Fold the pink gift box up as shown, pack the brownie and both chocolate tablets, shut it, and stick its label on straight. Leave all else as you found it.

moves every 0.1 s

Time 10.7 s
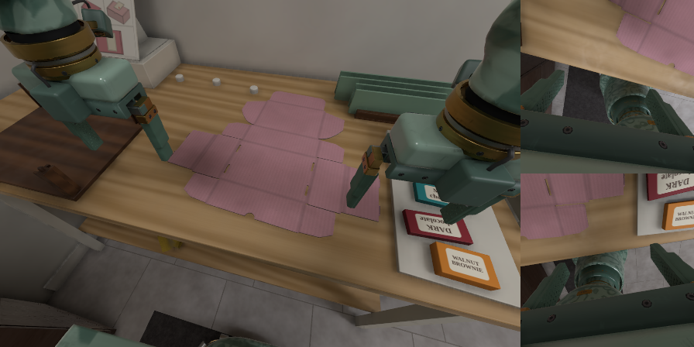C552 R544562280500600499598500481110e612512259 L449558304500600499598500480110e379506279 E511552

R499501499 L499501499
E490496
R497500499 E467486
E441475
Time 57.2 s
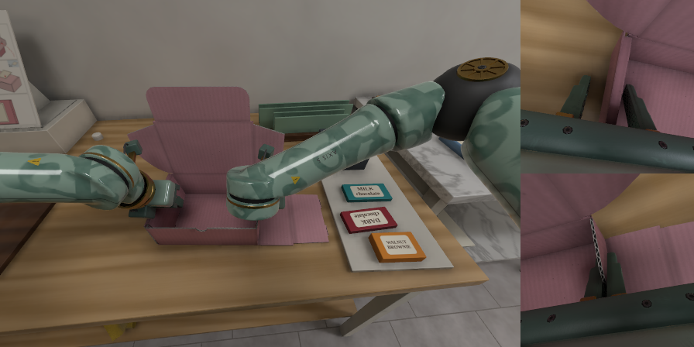C544 R497602329501582557600500498003e561528306 L445600326502588547600499497045e383525267 E492544

hold
hold
L498502500499499501460
L498502500499499501460
L495502501500500501470
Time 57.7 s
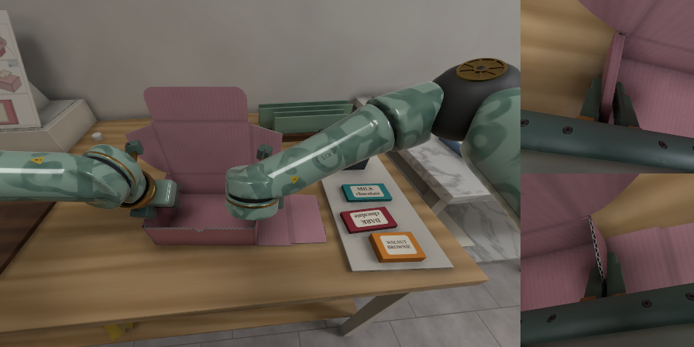C544 R496602329500582557600500499003e560528306 L445600326502588547600499497017e383525267 E492544

hold
hold
hold
L498504500500500500508
L498507500
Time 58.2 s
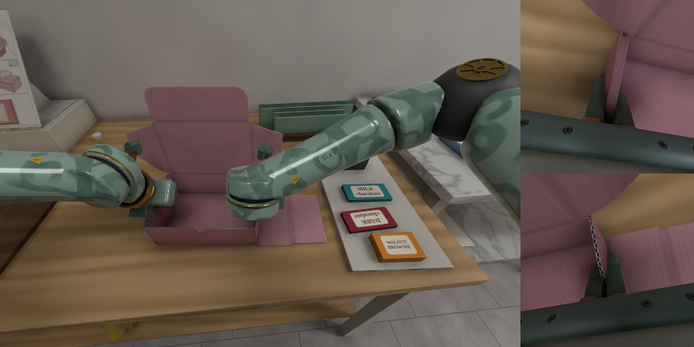C544 R496602329500582557600500499003e561528306 L445600326501588547600500498009e383525267 E492544

L498509500
L498511500
L498511500
L498514500
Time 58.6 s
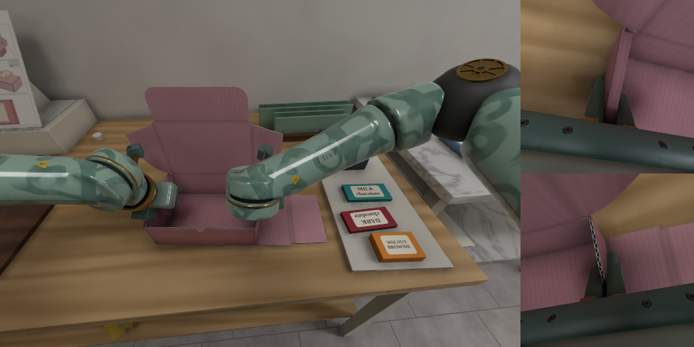C544 R496602329500582557600500499003e561528307 L445602326501589547600500498010e383526268 E492544

L498516500
L498517500
L497518501
L497518501
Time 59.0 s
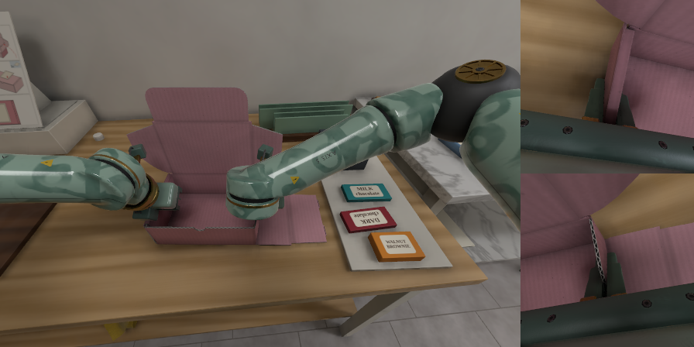C544 R496603330500582557600500499003e561529307 L445603326501590544600500498010e384527269 E492544

hold
hold
L497516502
hold
hold
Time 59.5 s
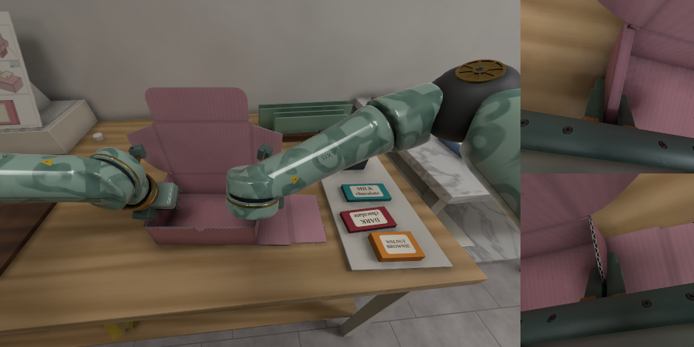C544 R496603330500582557600500499003e561529307 L445603326501590544600500498009e384527269 E492544

R499502501500500500500
hold
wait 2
R499502500500500500500
hold
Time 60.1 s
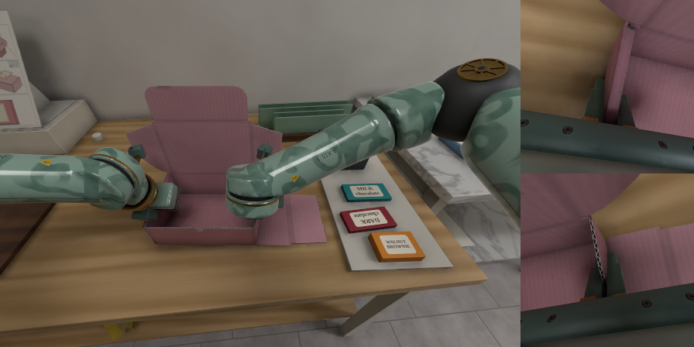C544 R496602329500583556600500500003e561528307 L444603326501590544600500498009e384526268 E492544

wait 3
R499502501500500500500
hold
hold
R498502501500500500519 L498510503504500500490
R499498500501501500500 L498505503
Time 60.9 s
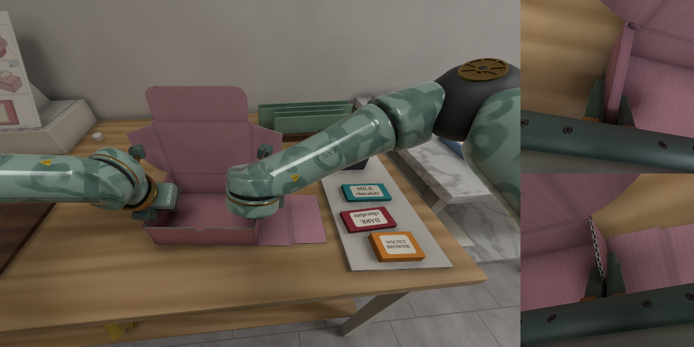C544 R496602329500583556600500500004e561528307 L444603326501590544600500498010e384526268 E492544

R499482498503502500500 L498504504
R500463494502501500500
R503451491500500500500
R508452490498500500500
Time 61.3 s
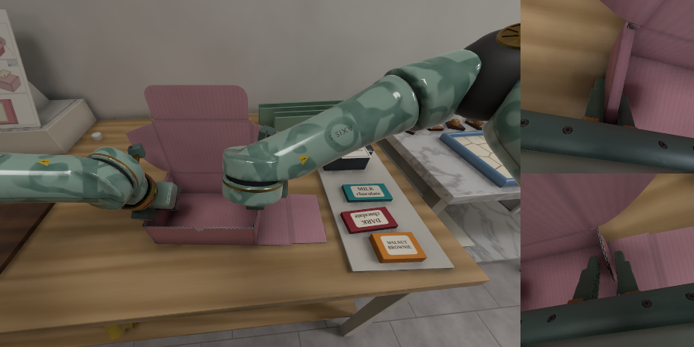C544 R497591327501582558600500499022e563518304 L445603325501590544600500498009e384526267 E492544

R524470489496500500500 L494505502
R542491488495500499500 L491505502
R552503488494501499500e558506487 L489505501
R552508488494501498500e558513485 L489505501
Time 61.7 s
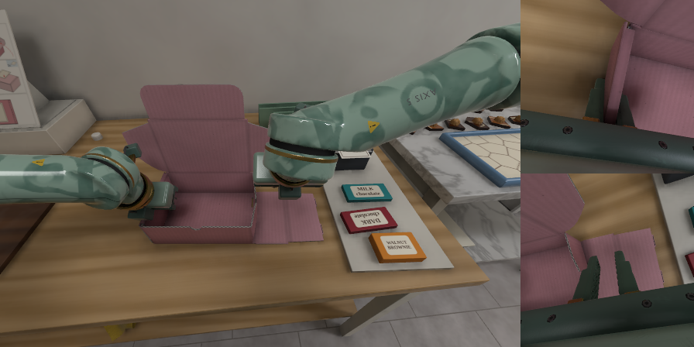C544 R513580322501585552600500499022e581513298 L442603326501590544600499498009e382526266 E492544

R544509489495501498500e550511483
R533508491496501499500 L495505501
R518505494497501499500 L496505501
hold
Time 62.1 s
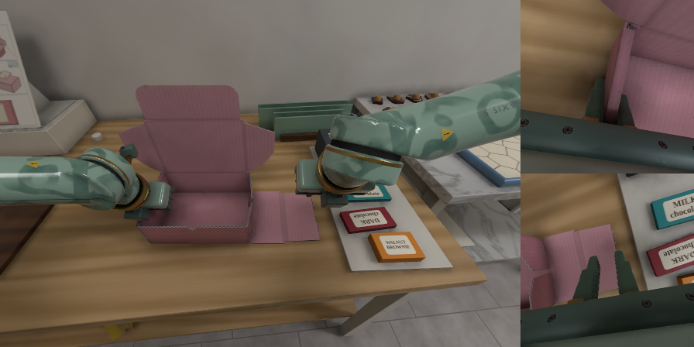C544 R528583318502588548600499498022e595516293 L441603326501589545600500499009e381527265 E492544

hold
hold
R509523503500499500478
R518545506500498500500
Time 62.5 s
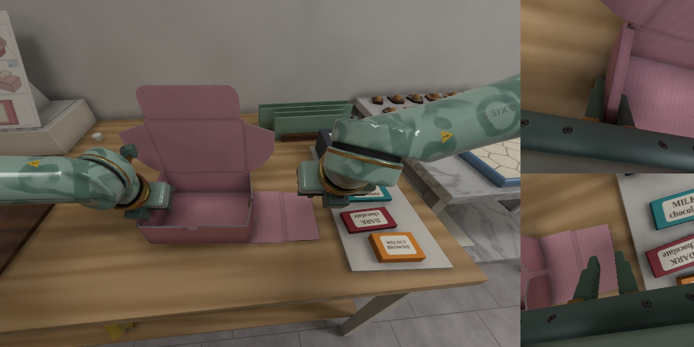C544 R530586319502588547600498498022e597518293 L441603326501590545600499499009e381527265 E492544

R517549505
R511541502500499500500
R504528500
R500515499
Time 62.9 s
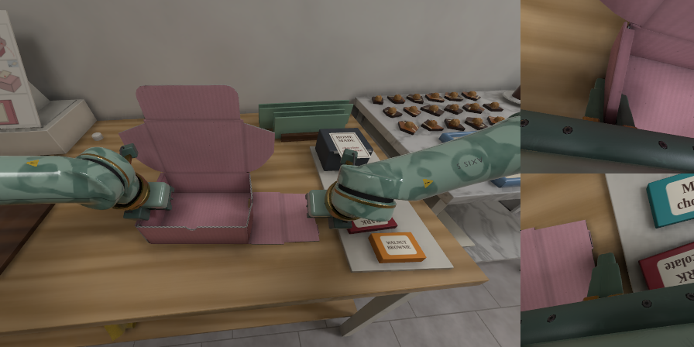C544 R535603320501588547600499500000e601528293 L441603326501590544600500498009e381527265 E492544

R499507499
hold
R499505499
hold
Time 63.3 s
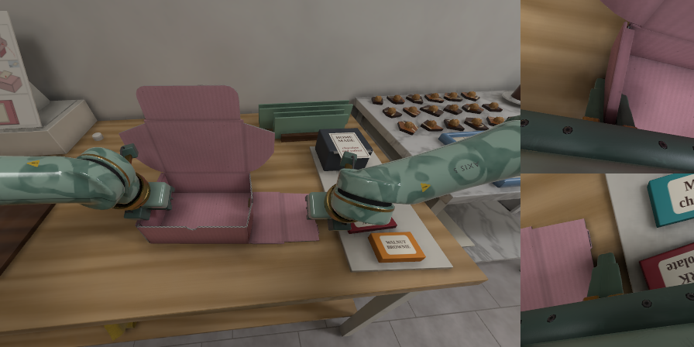C544 R536604321501588548600499500000e601529293 L441603326501590544600500498009e381527265 E492544

R498505499
R493504497
R488502495
R486502495
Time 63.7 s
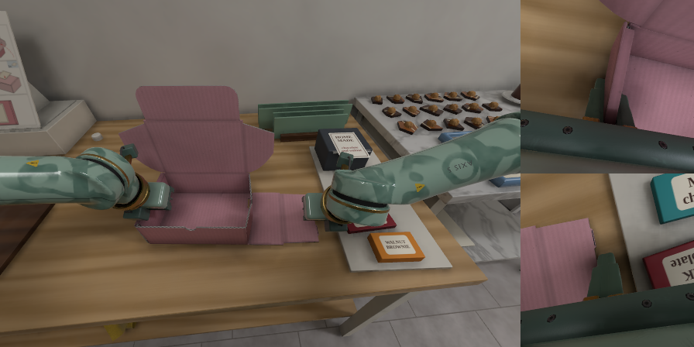C544 R534604320502588547600498499000e599529294 L440603326501590544600500498009e381527265 E492544

R489501497
R493499498
R494495499
R493488499
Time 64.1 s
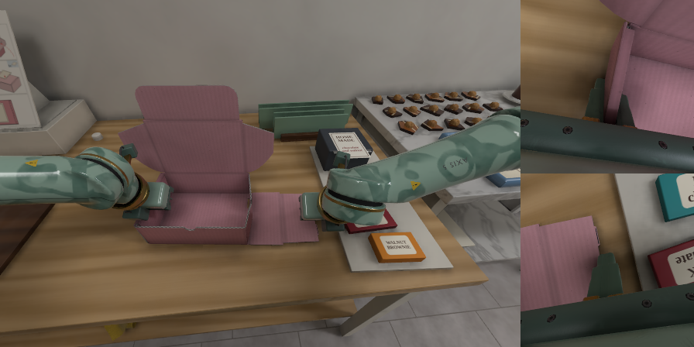C544 R532603319502588547600498499000e597528295 L440603326501590544600500498009e381527265 E492544

R492481499
R487476499
R482474499
R478477499
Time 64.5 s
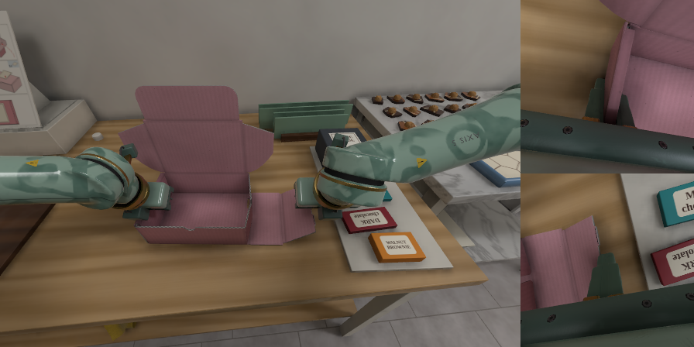C544 R528592319502588547600498499000e595522295 L440603326501590544600500498009e381527265 E492544

R475483499500499503500
R474494502500499517500
R476505505500499532500
R485512507500500536500
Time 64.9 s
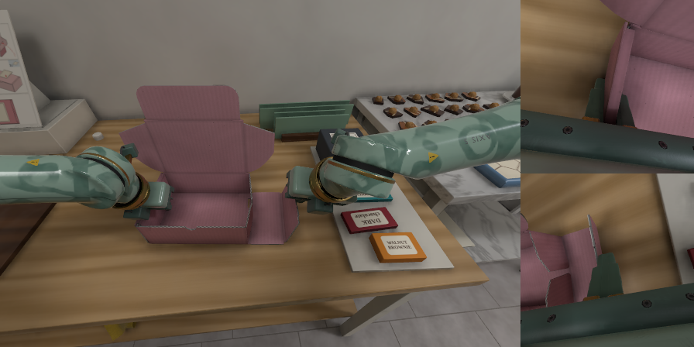C544 R519591321475585547596528500000e600527294 L440603326501590544600500498009e381527265 E492544

R491516506501500531500
R493526506501500515500
R493534507500500499500
R490524505500499495500
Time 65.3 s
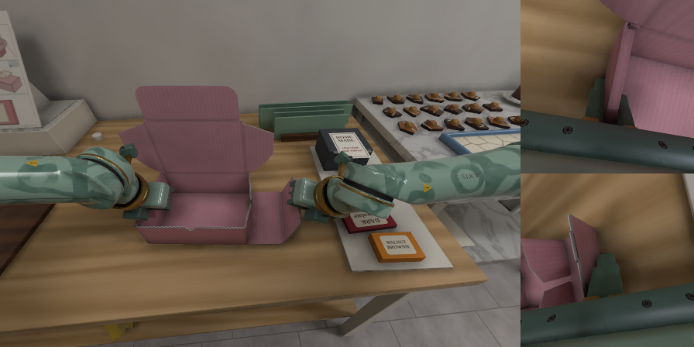C544 R516602324462580547590543499000e607542289 L440603326501590544600500498009e381527265 E492544

R489506501
R489489499
R486479499
R482475499500500501500
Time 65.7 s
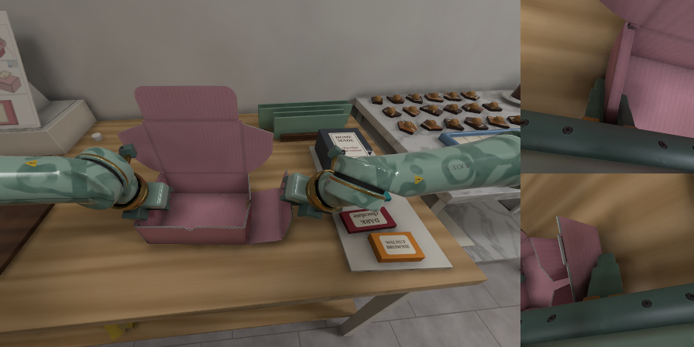C544 R513596324463580547591542499000e603540292 L440603326501590544600500498009e381527265 E492544

R481477499500500503500
R486487498
R492497498500499501500
hold
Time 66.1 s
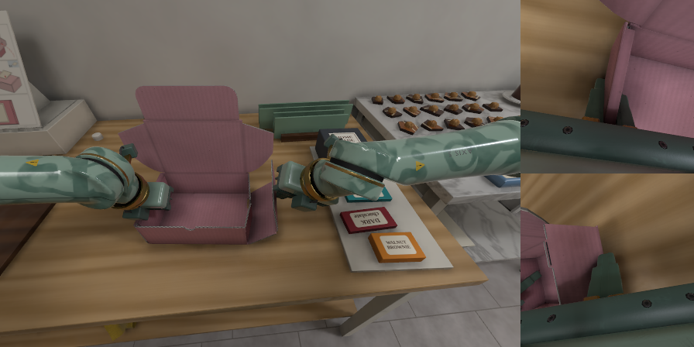C544 R510591324462579548590544499000e601536294 L440603326501590544600500498009e381527265 E492544

hold
R499501499500500500500
hold
hold
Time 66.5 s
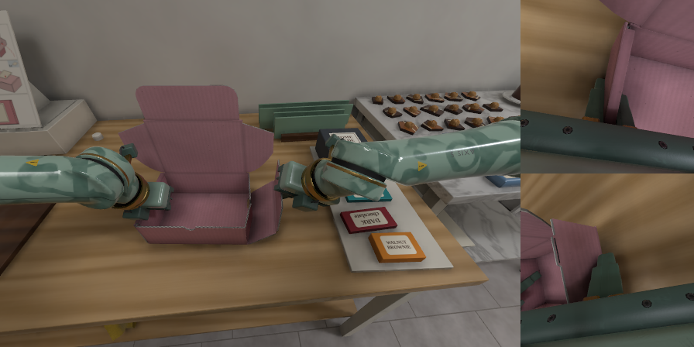C544 R510591324462579548590544499000e601536294 L440603326501590544600500498009e381527265 E492544

hold
R499501499500500500500
hold
hold
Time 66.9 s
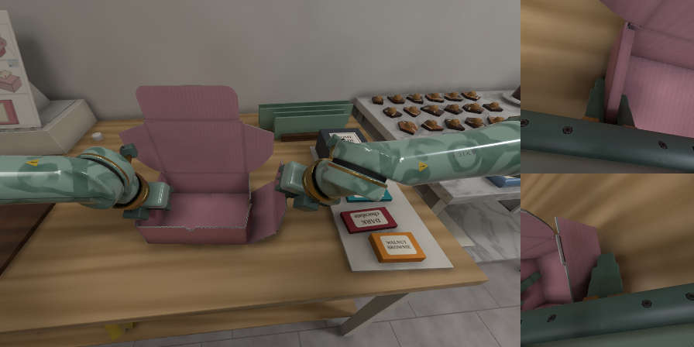C544 R510591324462579548590544499000e602536293 L440603326501590544600500498009e381527265 E492544

hold
R499501499
hold
hold
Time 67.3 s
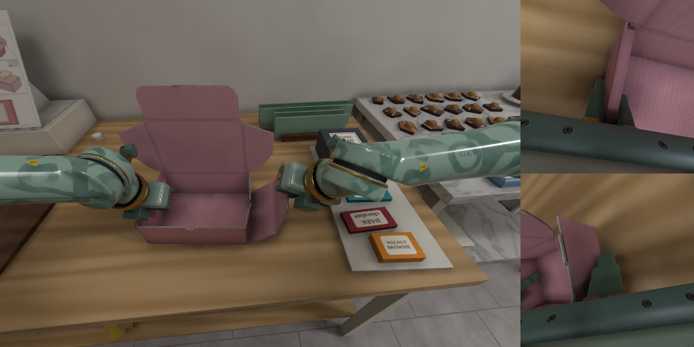C544 R511591324462579548590544499000e602536293 L440603326501590544600500498009e381527265 E492544

hold
hold
R498500500500500500540
R498500500500500500540
R498501499500500500540
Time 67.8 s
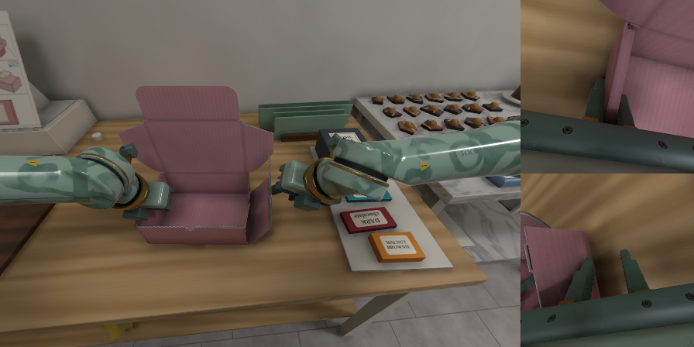C544 R511590324462579548590544499036e602536293 L440603326501590544600500498009e381527265 E492544

hold
R488497499500499501500
R468489499500498502500
R454487499500499498500
